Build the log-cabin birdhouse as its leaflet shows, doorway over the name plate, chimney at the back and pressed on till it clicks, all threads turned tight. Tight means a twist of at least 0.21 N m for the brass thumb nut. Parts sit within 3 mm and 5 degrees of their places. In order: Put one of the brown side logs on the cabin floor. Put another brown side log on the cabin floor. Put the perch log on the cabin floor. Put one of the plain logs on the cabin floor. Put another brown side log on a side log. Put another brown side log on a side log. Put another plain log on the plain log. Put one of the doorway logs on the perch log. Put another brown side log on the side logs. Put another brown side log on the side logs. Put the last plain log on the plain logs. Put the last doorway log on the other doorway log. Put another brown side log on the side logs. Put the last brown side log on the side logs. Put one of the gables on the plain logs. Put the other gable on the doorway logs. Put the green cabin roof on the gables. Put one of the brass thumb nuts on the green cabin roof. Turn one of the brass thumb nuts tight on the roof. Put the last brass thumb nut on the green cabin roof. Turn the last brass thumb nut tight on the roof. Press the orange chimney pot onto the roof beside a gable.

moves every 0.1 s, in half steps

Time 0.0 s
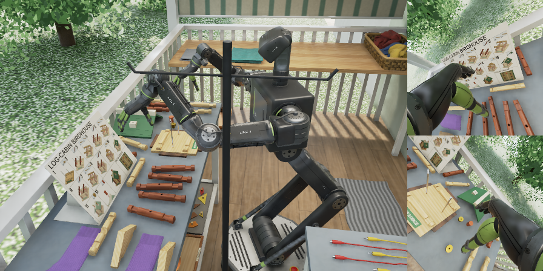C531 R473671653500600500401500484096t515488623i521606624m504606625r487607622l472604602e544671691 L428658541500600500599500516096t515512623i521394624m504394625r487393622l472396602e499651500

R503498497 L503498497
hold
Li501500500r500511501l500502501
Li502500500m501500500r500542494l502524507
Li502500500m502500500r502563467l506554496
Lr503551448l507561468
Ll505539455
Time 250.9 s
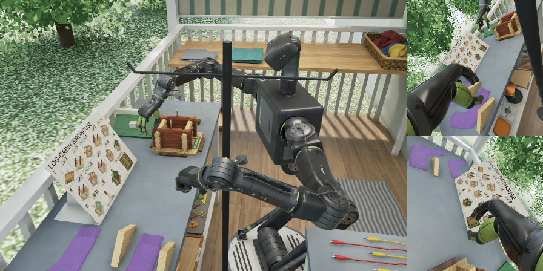C531 R435678563491599492424488437036t515521625i524573625m506572625r490540566l479539560e502639645 L487665445485597516562522425035t515478625i523428625m506427626r490460566l478461559e577649409

R484486450495536507500 L566502536506518500500
R485486448495536507500 L542520525504510499500
R483486446498536507500e467478439 L523524515
R481486440498538507500e466476429 L511510507502502499500
R481482437498536507500 L504500502
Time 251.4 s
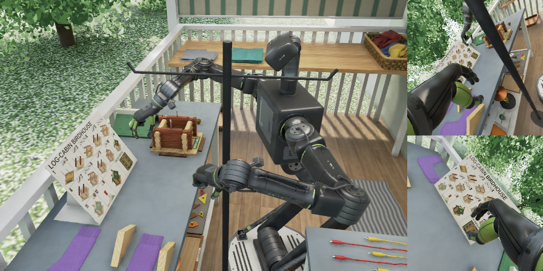C531 R429674548481598493408480467035t515521625i524573625m506572625r490540566l479539560e494634630 L498668451486597520555525420035t515478625i523428625m506427626r490460566l478461559e587646409

R480482436499532508500
R480482439501526507500
R484486450501518504500
R491490468
R497494487498502501500
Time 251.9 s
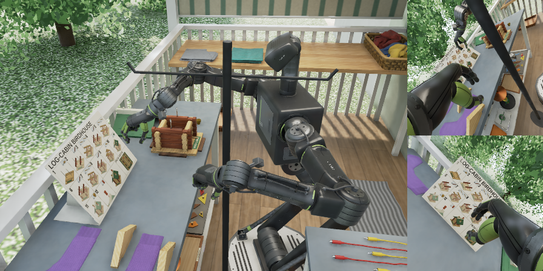C531 R424670533476597498404476487035t515521625i524573625m506572625r490540566l479539560e488632611 L498668451487597521555525420035t515478625i523428625m506427626r490460566l478461559e587646409

hold
hold
hold
hold
hold
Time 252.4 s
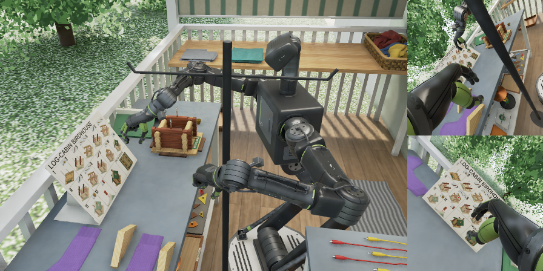C531 R424670532476597497404476487035t515521625i524573625m506572625r490540566l479539560e488632610 L498668451486597521555525420035t515478625i523428625m506427626r490460566l478461559e587646409

R501498504 L501500504
hold
hold
hold
hold
B500499506
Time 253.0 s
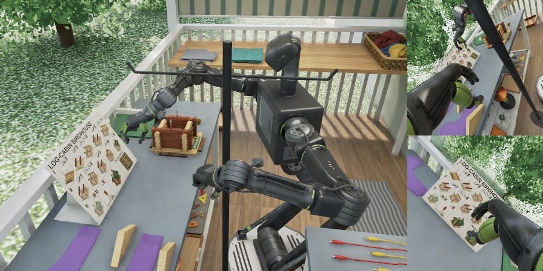C531 R424670533476597497404476487035t515521625i524573625m506572625r490540566l479539560e488632611 L498669451487597521555525420035t515478625i523428625m506427626r490460566l478461559e586646409

B501497516
B502495528
L501496504 B502493539
B502492549
B503491558
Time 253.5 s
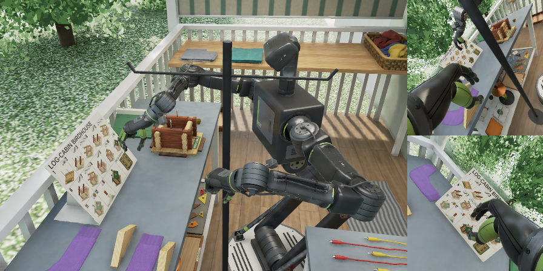C531 R425670517476597494406476476035t515521625i524573625m506572625r490540566l479539560e480632602 L508668445484597519564525427035t515478625i523428625m506427626r490460566l478461559e601646413

B504489565
B504488570
B504488573
B504487577
B504487577
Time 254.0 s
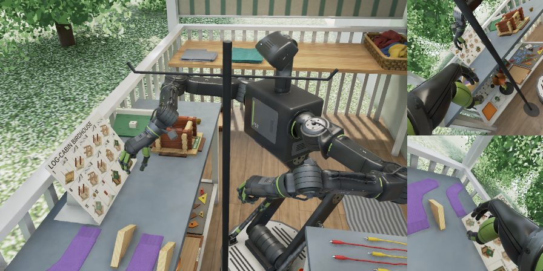C531 R435670482479597488416476451035t515521625i524573625m506572625r490540566l479539560e464632578 L534668435480597514581525447035t515478625i523428625m506427626r490460566l478461559e632646429

B504487576
B504488572
B504489566
B503490560
B503491552
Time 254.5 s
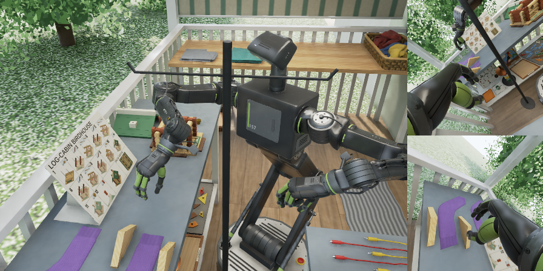C531 R453670451483597483432476431035t515521625i524573625m506572625r490540566l479539560e456632552 L561668432477597508592525471035t515478625i523428625m506427626r490460566l478461559e657646453

B502493542
B502495532
B501497521
B500498510
hold
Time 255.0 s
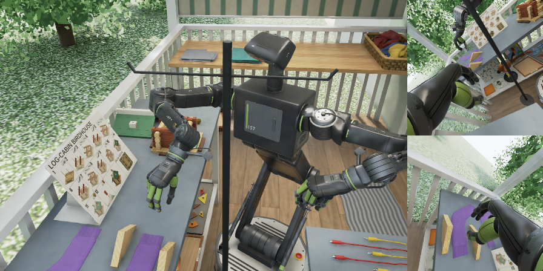C531 R463670440485597481440476424035t515521625i524573625m506572625r490540566l479539560e455632540 L572668432476597506595525481035t515478625i523428625m506427626r490460566l478461559e665646464

hold
hold
hold
R491506505499504498500t500499500m500501500
R482514507500508497500
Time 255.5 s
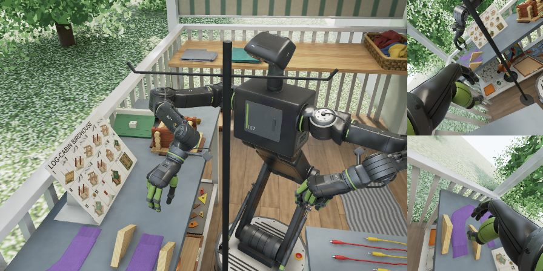C531 R462671440485597481439476425036t515521625i524573625m506572625r490540566l479539560e455632541 L572668433476597506595525481035t515478625i523428625m506427626r490460566l478461559e665646464

R475522508500514494500
R470526507499520493500
R465530508498526491500
R462532508498530488500
R464530507495532488500
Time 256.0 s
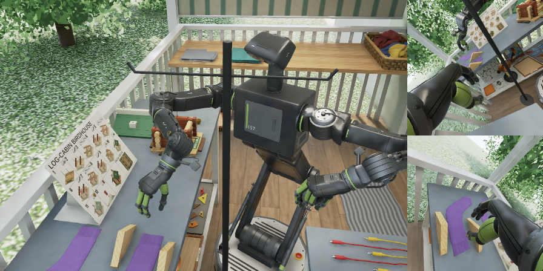C531 R453680442490598483421482442037t515521625i524573625m506573625r490540566l479539560e454638540 L572668433476597506595525481035t515478625i523428625m506427626r490460566l478461559e665646464

R465530508495532488500
R466528510495534488500
R468528509497534490500e508512488
R470528507495532491500e508512488
R468528509494532490500e507516489
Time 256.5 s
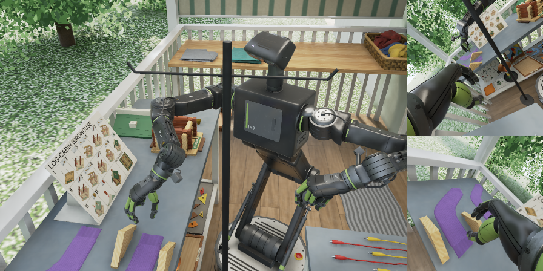C531 R445687443494598481406488467037t515521625i524573625m506573625r490540566l479539560e455642537 L572668433476597505595525481035t515478625i523428625m506427626r490460566l478461559e665646464

R466528510492532491500
R466528510492532491500
R465532511492534491500
R464532510491532492500
R464534510491530492500
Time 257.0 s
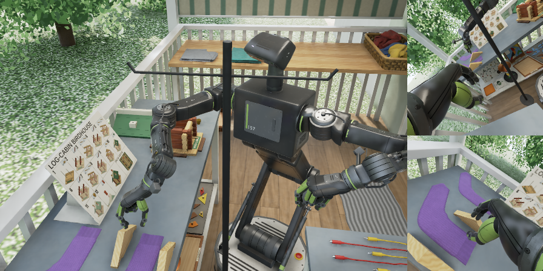C531 R435697444497597475400496498037t515521625i524573625m506573625r490540566l479539560e457648535 L572668433476597505595525481035t515478625i523428625m506427626r490460566l478461559e665646464

R464532510492526494500
R465530508495520497500
R471524509496512498500
R484514506497506500500
hold
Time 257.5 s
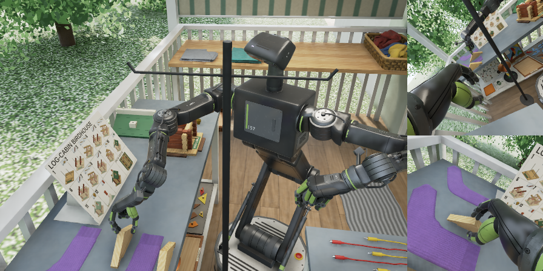C531 R427704446496595471401500515037t515521625i524573625m506573625r490540566l479539560e458653534 L572668433476597506595525481035t515478625i523428625m506427626r490460566l478461559e665646464

hold
hold
hold
R483510511500502500500
R470522520
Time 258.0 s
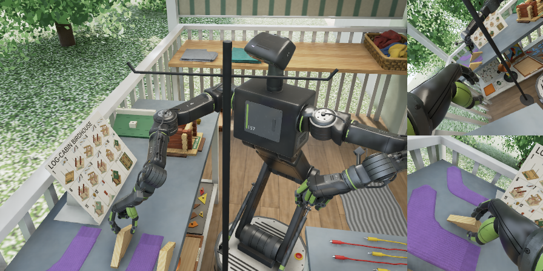C531 R426704446495595471401500515036t515521625i524573625m506571624r490540566l479539560e458653534 L572668433476597506595525481035t515478625i523428625m506427626r490460566l478461559e665646464

R476532518500502500500
R489540509
R500546503m500505504e506516495
R506554498m500506505
R509556495m500507506
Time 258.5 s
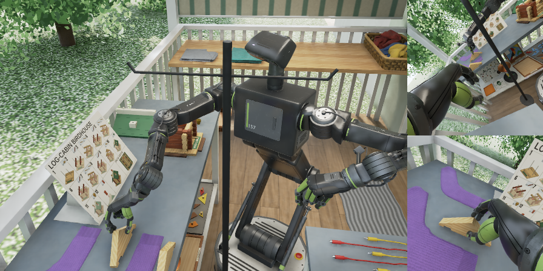C531 R421708449491595470402497517036t515521625i524574625m506570621r490540566l479539560e457655535 L572668434476597505595525481035t515478625i523428625m506427626r490460566l478461559e665646463

R512558493m500507507
R515556490m500504507
Ri499498500m500498501
Rm500496498
hold
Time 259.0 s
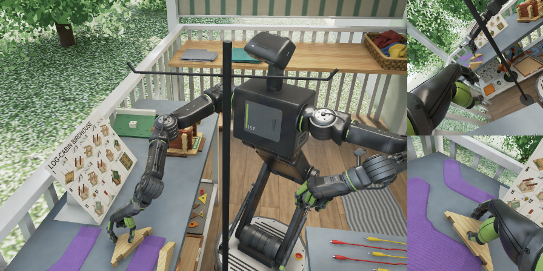C531 R423716447495596471401499516038t515520625i524572625m506575627r490540566l479539560e458658534 L572669432476597506595525481035t515478625i523428625m506427626r490460566l478461559e665646464

Rm500498498
hold
Rt500512500i500489500m500488500
Rt501511498i500495499m500495499r500500499l500500499
Rt500504500i500496500m500497500r500501500l501500500
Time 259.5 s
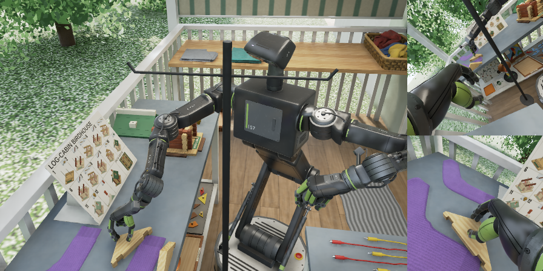C531 R422716448495596471401500516022t515528624i524565625m506566625r490540566l478539560e458658535 L572668432476597506595525481035t515478625i523428625m506427626r490460566l478461559e665646464

Rt500503500i500496500m500496500r500501500
Rt499501501i500497501m500496501r500500501
Rt500504500i500496500m500495500
Rt501516495i499491497m500492497r500500499l500500499
Rt500501499i500498499m500499499r500500499l500499500
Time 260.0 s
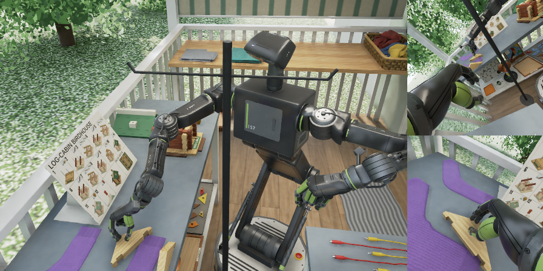C531 R422716448495595471401500516010t515535624i523560625m506560625r490540566l479539560e458658535 L572668433476597506595525481035t515478625i523428625m506427626r490460566l478461559e665646464

Rt500498501
Rr500500501
R500490503i500502501m500501501 L505500503
R500478503t500499500l500501500 L518506503
R501462504 L538514505
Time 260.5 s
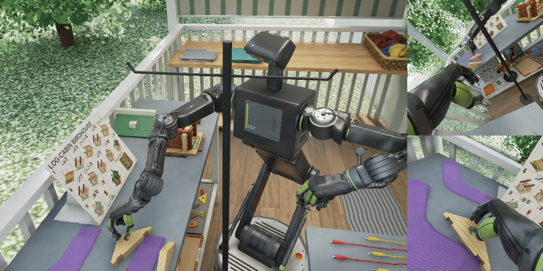C531 R422714448495595471401500516013t515533625i523561625m506561625r490540566l479539560e458657535 L574669433476597506595525481035t515478625i523428625m506427626r490460566l478461559e667645465

R504446505500498500500 L558520504
R514432514500490500500 L576528504
R531426531500480500500e463454549 L589534503
R543428542500472500500e458456564 L596538503500498500500
R549438545500468497500e465468564 L599538503500494500500
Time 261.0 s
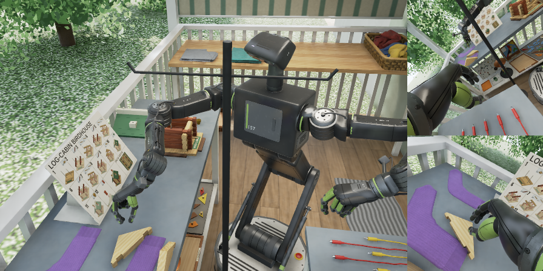C531 R429697453498595470400499502014t515532624i523562625m506561625r490540566l479539560e450648545 L595678433475597505595525482035t515478625i523428625m506427626r490460566l478461559e676637481

R549442545500466497500 L599538503499484498500
R549450545502464499500 L592536504500472497500
R548448541499462498500 L585530505499466498500
R546452542500464497500 L579532504500464500500e521504571
R547452544500464497500 L574530504500464500500e520528567
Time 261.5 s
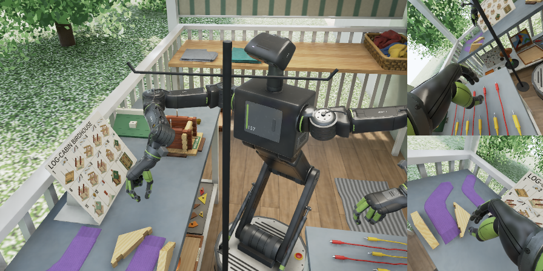C531 R442683465508596472405499470014t515532624i523561625m506561625r490540566l479539560e443642562 L620688433475597499597525507035t515478625i523428625m506427626r490460566l478461559e682634500

R550448544499464498500 L572530502500466500500e513522559
R551448546502466499500 L566526504500472497500e507516546
R550448544502472499500 L554518505500482497500e506520535
R542454538500480497500 L535512502499490498500e504522520
R531464531500488497500
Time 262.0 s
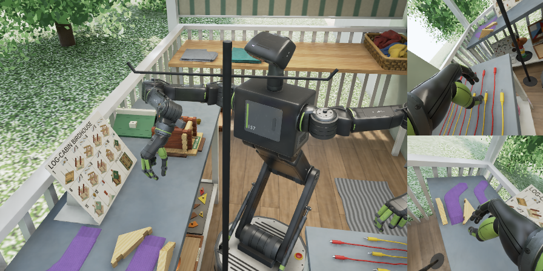C531 R456669477516596475417500444014t515532624i523561625m506561625r490540566l479539560e441636575 L636695433476597493593525528035t515478625i523428625m506427626r490460566l478461559e684641512

R520478520500494500500 L500500500500498500500
R506492508
hold
hold
hold
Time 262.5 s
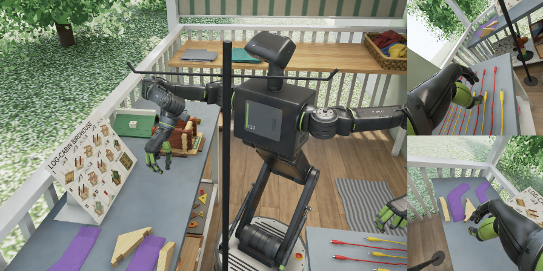C531 R459666479517596476418500442014t515532624i523561625m506561625r490540566l479539560e441635576 L636695433476597493592525529035t515478625i523428625m506427626r490460566l478461559e684641512

hold
hold
hold
R497500500
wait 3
B499499498
B498497490
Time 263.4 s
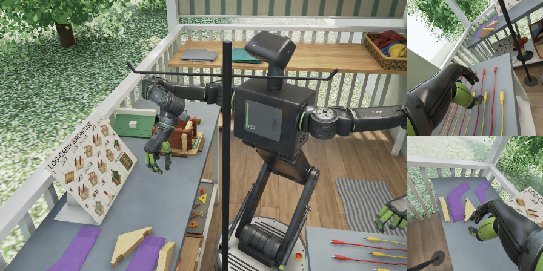C531 R459667480516596476418500443014t515532624i523561625m506561625r490540566l479539560e441635576 L636695433476597493593525528035t515479625i523428625m506427626r490460566l478461559e684641512

L497496503 B496493478
B494490466
B491487456
B489484446
B488482439
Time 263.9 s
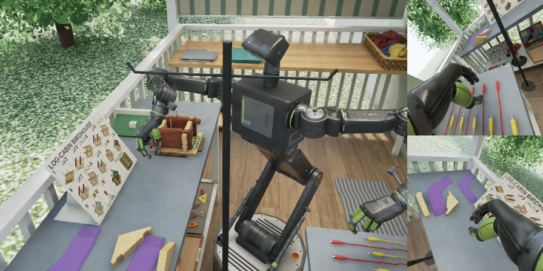C531 R445667507512596474410500457014t515532624i523561625m506561625r490540566l479539560e443635601 L612695432475597497596525513035t515478625i523428625m506427626r490460566l478461559e675641503

B486480433
B485479427
B484478424
B484478423
B484478424
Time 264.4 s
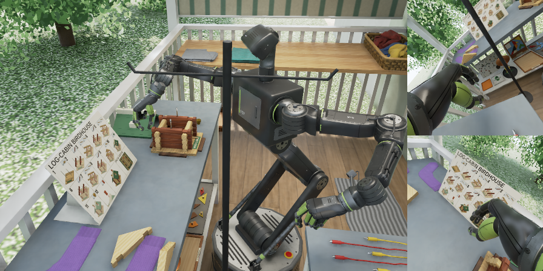C531 R433667558504596471401500484014t515532624i523561625m506561625r490540566l479539560e457635648 L572695439475597504596525485035t515478625i523428625m506427626r490460566l478461559e653641490

B485478426
B486480432
B487482438
B489484444
B491486453
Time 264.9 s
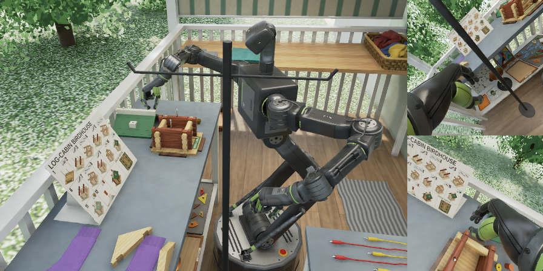C531 R434666603497596471400500508014t515532624i523561625m506561625r490540566l479539560e481635686 L540695454477597510589525463035t515478625i523428625m506427626r490460566l478461559e630641484

B493489463
B495492475
B497496485
hold
hold
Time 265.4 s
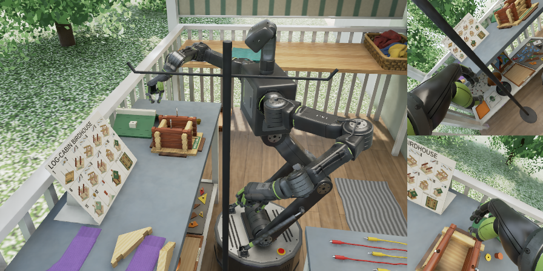C531 R437666615495596471401500515014t515532624i523561625m506561625r490540566l479539560e491635697 L533695459478597511587525457035t515478625i523428625m506427626r490460566l478461559e622641483

hold
hold
hold
R502510506
R507524505
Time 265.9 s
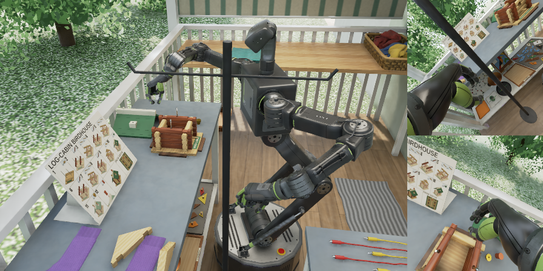C531 R437668615495596471401500515014t515532624i523561625m506561625r490540566l479539560e491636697 L533695459478597511587525457035t515478625i523428625m506427626r490460566l478461559e622641483

R509542505
R512552508499502498500
R511552509
R509544508
R505524506
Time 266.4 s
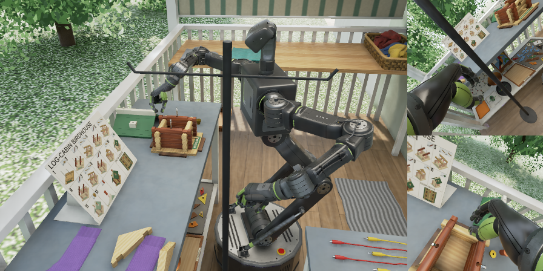C531 R439681616496596471401500515014t515532624i523561625m506561625r490540566l479539560e492642700 L533695459478597511587525457035t515478625i523428625m506427626r490460566l478461559e622641483

hold
hold
hold
Rt500489500i500511500m500512500
hold
Rm500509500
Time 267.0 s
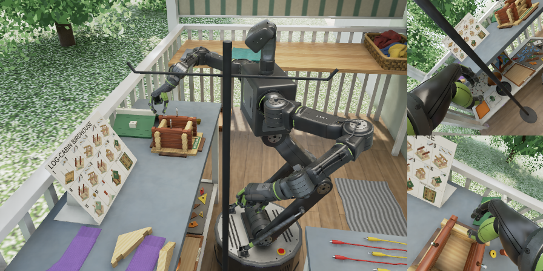C531 R439681616496596471401500516033t515523624i523571625m506572625r490540566l479539560e492642700 L533695459478597511587525457035t515478625i523428625m506427626r490460566l478461559e622641483

Rt500496500
hold
hold
R504494499
R510488494
R520476486
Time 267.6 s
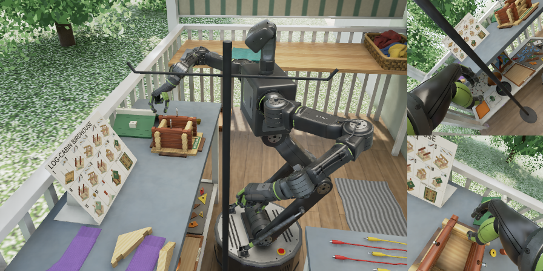C531 R440680615496595471401500516036t515521624i523572625m506573625r490540566l479539560e492642699 L533695459478597511587525457035t515478625i523428625m506427626r490460566l478461559e622641483

R530464480
R542454472e491466484
R553444466
R557436462
R559434461
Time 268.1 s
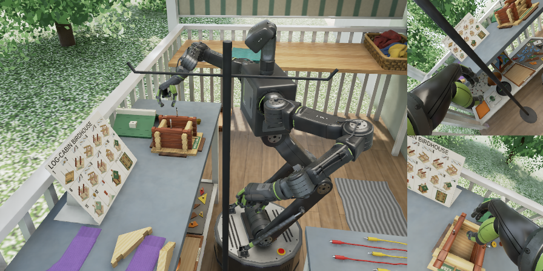C531 R453666607495595470401500516036t515521624i523572625m506573625r490540566l479539560e489633694 L533695459478597511587525457035t515478625i523428625m506427626r490460566l478461559e622641483

R560432460
R560432460
R557436462
R551442468
R542452472e501452460
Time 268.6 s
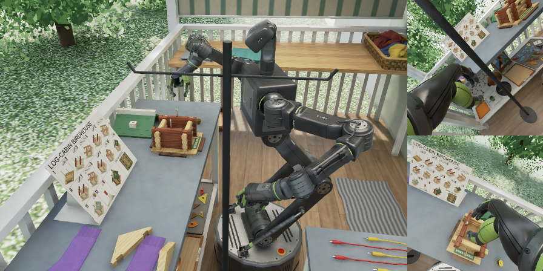C531 R469649596495595470401500516036t515521624i523572625m506573625r490540566l479539560e486620682 L533695459478597511587525457035t515478625i523428625m506427626r490460566l478461559e622641483

R533462480
R521476488
R507490496
hold
hold
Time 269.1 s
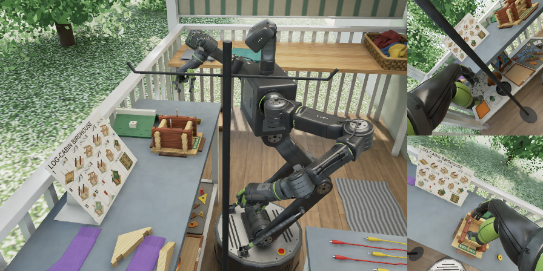C531 R474644593495595471401500516036t515521624i523572625m506573625r490540566l479539560e487614678 L533695459478597511587525457035t515478625i523428625m506427626r490460566l478461559e622641483

hold
B499503498
B498510492
B496521482
B494533474
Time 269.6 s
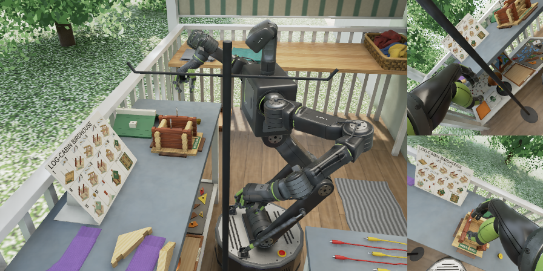C531 R475644592495595470402500518036t515521624i523572625m506573625r490540566l479539560e490614675 L530694457478597511585525454035t515478625i523428625m506427626r490460566l478461559e621641477

B493542467
B492548462
B492552458
B492554456
B492553456
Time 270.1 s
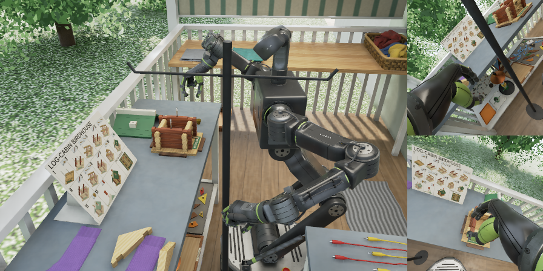C531 R483643579490595472405500532036t515521624i523572625m506573625r490540566l479539560e510614660 L517695437480597515578525442035t515478625i523428625m506427626r490460566l478461559e609641445

B492550460
B492544465
B494535471
B495526479
B497515488
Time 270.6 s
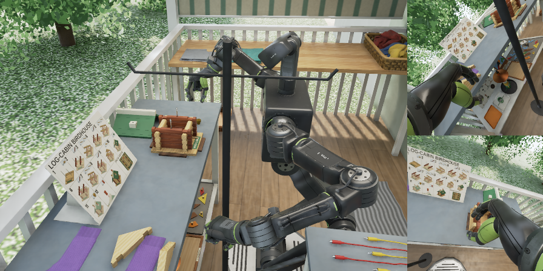C531 R488643568487595473410500544036t515521624i523572625m506573625r490540566l479539560e525614647 L504695422482597518570525433035t515478625i523428625m506427626r490460566l478461559e597641420

hold
hold
hold
hold
hold
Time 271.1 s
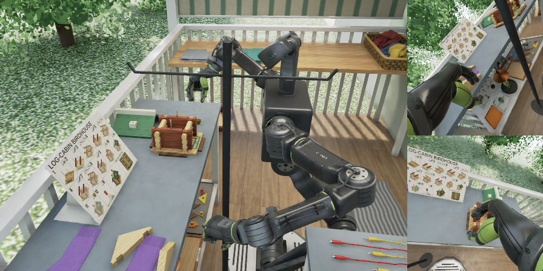C531 R488644569487595473410500545036t515521624i523572625m506573625r490540566l479539560e525614645 L503695423482597517570525433035t515478625i523428625m506427626r490460566l478461559e596641418

hold
hold
hold
L486498509t500503500i501496501m500497500
L471502512500500497500t500515500i501484501m500485500
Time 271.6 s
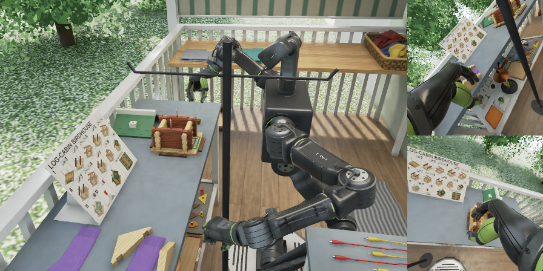C531 R488644568487595473410500545036t515521624i523572625m506573625r490540566l479539560e525614645 L502695423482597518570525433037t515479625i523427625m506427626r490460566l478461559e595641418

L453504516500498494500t500523500i500478500m500478500
L436506523500498494500
L418508530499496493500t500510499
L406508534498496488500i500497500
L400508537500496487500
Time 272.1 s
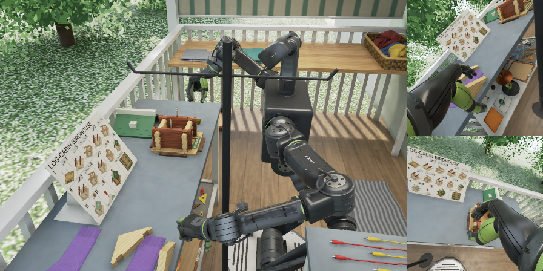C531 R488644568487595473410500545036t515521624i523572625m506573625r490540566l479539560e525614645 L483697429489598518573520434081t515501624i523405625m506405626r490460566l478461559e576640412

L397508537501494486500
L399508535500494484500
L399510535500494484500
L399510535500494484500
L402508535500494487500
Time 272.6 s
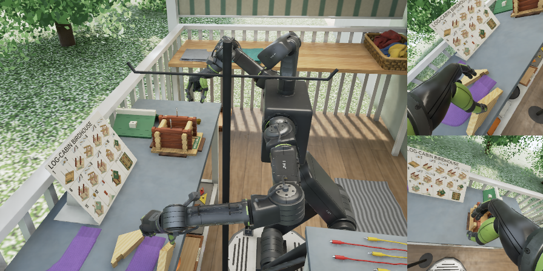C531 R488644568487595473410500545036t515521624i523572625m506573625r490540566l479539560e525614645 L455701438504598519578509438081t515501624i524405626m506405626r490460566l478461559e545647411

L402510535500494487500
L403514534501496489500
L412520532499496490500
R503498500 L427526528499496493500
L450532518
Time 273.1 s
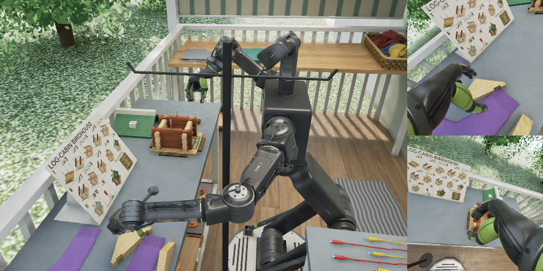C531 R487644568487595473410500545036t515521624i523572625m506573625r490540566l479539560e525614645 L430707447514597520581500442081t515501624i524405626m506405626r490460566l478461559e516656424

L474532509e464510525
L493520504498500501500
hold
hold
hold
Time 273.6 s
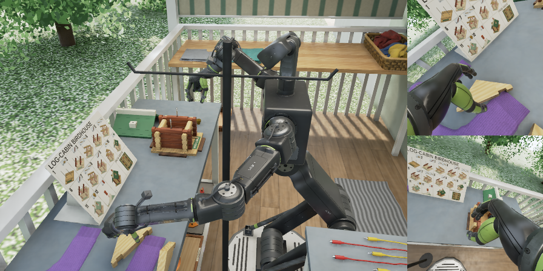C531 R488644567487595473410500545036t515521624i523572625m506573625r490540566l479539560e525614645 L426712448514597520581500442081t515501624i524405626m506405626r490460566l478461559e512657427

hold
hold
L492508506500502500500
L486520512500504500500
L491526511
